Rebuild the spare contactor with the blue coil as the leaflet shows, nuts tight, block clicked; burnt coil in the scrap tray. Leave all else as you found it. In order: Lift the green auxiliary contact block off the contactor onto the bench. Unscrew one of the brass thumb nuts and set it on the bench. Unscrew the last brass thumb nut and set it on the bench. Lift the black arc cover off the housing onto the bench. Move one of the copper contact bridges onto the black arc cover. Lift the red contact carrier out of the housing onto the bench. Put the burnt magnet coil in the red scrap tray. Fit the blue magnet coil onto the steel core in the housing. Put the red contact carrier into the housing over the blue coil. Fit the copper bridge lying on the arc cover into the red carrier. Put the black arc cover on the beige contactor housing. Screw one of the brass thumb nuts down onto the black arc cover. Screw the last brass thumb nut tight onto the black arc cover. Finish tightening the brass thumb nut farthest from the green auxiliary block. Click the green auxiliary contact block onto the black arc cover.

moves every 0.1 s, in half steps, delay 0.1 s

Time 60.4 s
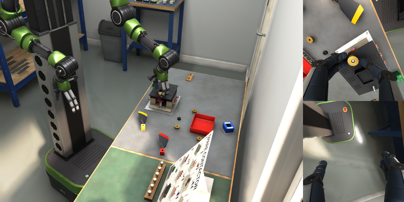C535 R397708538502600496577496436126t500425646i512574647m488574647e340619569 L516714575502600495455506589030t500524645i512477646m488477647e465623616

L501498503501652498500t500499500i500501500m500502500
L499500504501652498500t500494499i500505499m500506499
L499502502501652498500t500499500i500502500m500502500
L499502502503652499500i500500501m500499500
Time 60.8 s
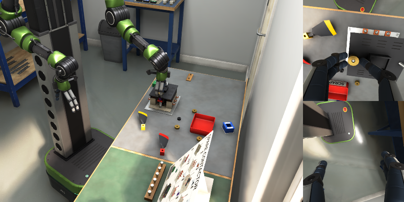C535 R397708538502600496577496436126t500425646i512574647m488574647e340619569 L516714575498600495542506591025t500521645i512479646m488480646e457625620

L500502500501652498500t500497501i500504501m500504501
L502500501500652500500t500497501m500504500
L502500501499628497500t500499501i500506500m500505500
L502498501499582497500t500498499i500502499m500502499
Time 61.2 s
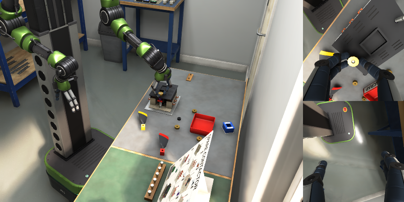C535 R397708538502600496577496436126t500425646i512574647m488574647e340619569 L516715574494600499597506524021t500520646i512482647m488482647e449628629

L499498502499514497500t500492496i500506497m500505497
L499500504498442499500t500486494i500511495m500510496
L499500504498388499500t500486494i500511496m500511496
L498498506500358500500t500490497i500508498m500508498
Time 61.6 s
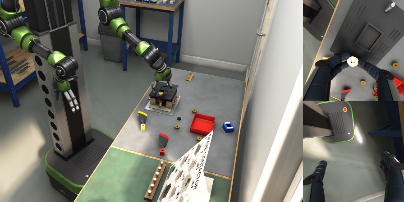C535 R397708538502600496577496436126t500425646i512574647m488574647e340619569 L517715574495600499598505520016t500517644i512484646m488484646e447628631

L496498505500348500500t500491497i500507498
L497498503502348501500
L497498503502348501500t500490497i500509497m500510497
L495498502502348501500t500488495i500510496m500511496
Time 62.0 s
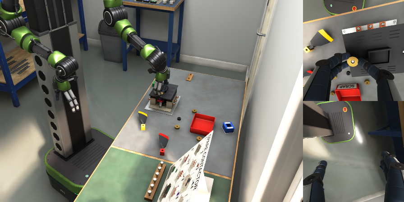C535 R397708538502600496577496436126t500425646i512574647m488574647e340619569 L516715575498600495547506588016t500517644i512484646m488484646e454626623

L495498502502348501500t500486495i500511496m500512496
L495498502502348501500t500488496i500509497m500510496
L496498500502348501500t500490496i500508497m500509496
L496498500500348500500t500491497i500507498m500508497
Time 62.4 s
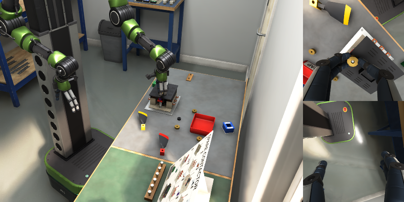C535 R397708538502600496577496436126t500425646i512574647m488574647e340619569 L516715575503600496450505587016t500517644i512485646m488484646e465623615

L496498500499348502500
L496498499499348502500
L498498499499348502500
L498500499500348500500i500508497m500509497
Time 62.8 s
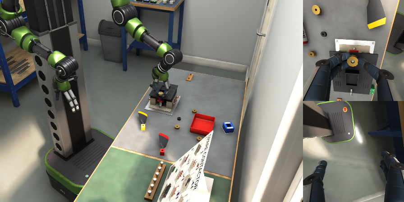C535 R397708538502600496577496436126t500425646i512574647m488574647e340619569 L516715575505600499404505527016t500517644i512484646m488484646e467623617

L499500497500348500500
L499500497498348499500t500489496i500509497m500510497
L500500500498348499500t500487495i500510496m500511496
L500498500498348499500t500486495i500511496m500512495
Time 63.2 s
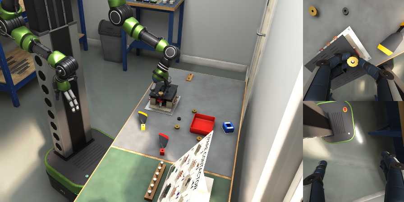C535 R397708538502600496577496436126t500425646i512574647m488574647e340619569 L516715574504600504426506433016t500517644i512485646m488484646e459626626

L500500500498348499500
L502500501498348499500
L502498501499354497500
L501498503499368497500
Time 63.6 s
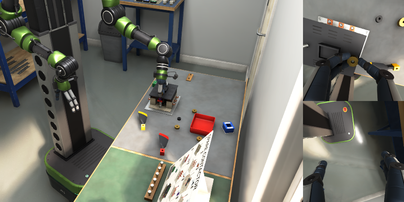C535 R397708538502600496577496436126t500425646i512574647m488574647e340619569 L516715574499600506494506400015t500517644i512485646m488485646e451628631

L501500503500382496500t500487495i500510496m500511496
L499498502499412497500t500494498i500505498m500505498
L499496502499448497500t500501500i500499500m500499500
L499494502t500502500i500498500m500498500
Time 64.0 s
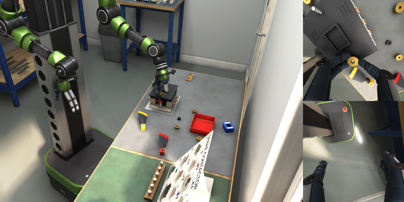C535 R397708538502600496577496436126t500425646i512574647m488574647e340619569 L516715574496600504556506417016t500518644i512485646m488484646e444628635

L499496502501494498500t500502500i500497500m500497500
Lt500503500i500496500m500497500
Lt500503500m500497500
Li500496500m500497500
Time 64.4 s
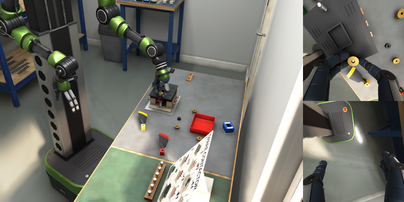C535 R397708538502600496577496436126t500425646i512574647m488574647e340619569 L516714574497600504560505420023t500522645i512481646m488481646e443628636

Li500497500m500497500
L500498500500508500500t500501500i500497500m500497500
L498498499500538500500t500501501
L498498499500572500500t500501501
L497498501500602500500
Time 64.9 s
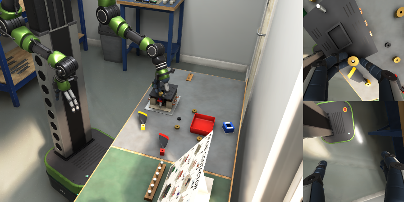C535 R397708538502600496577496436126t500425646i512574647m488574647e340619569 L516714574497600505551506414030t500524645i512477646m488477646e444628635

L498498499500624500500t500501500
L498498499498640499500
L499498497497650501500m500499501
L498498499497652501500
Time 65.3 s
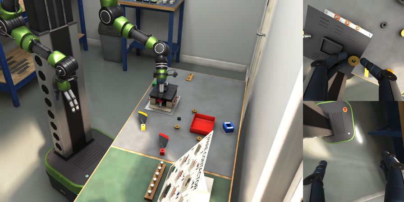C535 R397708538502600496577496436126t500425646i512574647m488574647e340619569 L516714574501600506492506401031t500525645i512477646m488477646e449628632

L498498499499652502500
L497498501499652502500
L497498503502652501500
L499498504502652501500
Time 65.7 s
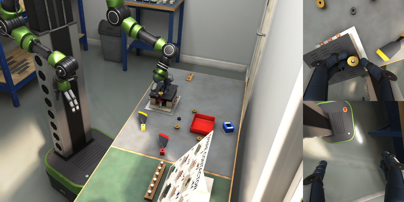C535 R397708538502600496577496436126t500425646i512574647m488574647e340619569 L516714574505600502417505444032t500525645i512477646m488476647e460626625

L499498504502652501500
L499498504502652501500
L497498503502652501500
L497498503502652501500
